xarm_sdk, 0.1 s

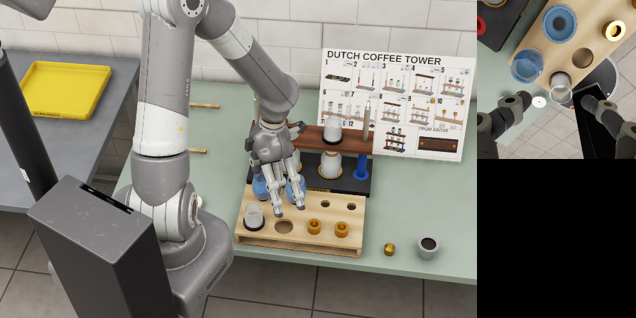R 424 9 194, -12 7 -99, -50 -86 0, 66, tips 0 -46 176, 30 125 157, 0 44 178, -30 124 157. Base. Camera -469 -607 1451, 53 42 -74, 55 -83 -7
arm.set_servo_cartesian([423.7, 8.9, 194.3, -180.0, 8.2, -30.1])
arm.set_gripper_position(369)
arm.move_thumb(0.0, -45.6, 175.7)
arm.move_index(30.3, 124.6, 157.1)
arm.move_middle(0.0, 43.9, 177.9)
arm.move_ring(-30.3, 124.2, 157.0)
base.move(0.0, 0.0, 0.0)

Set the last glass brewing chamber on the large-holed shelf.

arm.set_servo_cartesian([388.8, 18.6, 178.2, -179.8, 9.7, -29.6])
arm.set_gripper_position(374)
arm.move_thumb(0.0, -46.0, 175.7)
arm.move_index(30.3, 123.7, 157.4)
arm.move_middle(0.0, 44.3, 177.9)
arm.move_ring(-30.3, 124.3, 156.9)
base.move(-0.2, 0.0, 0.0)
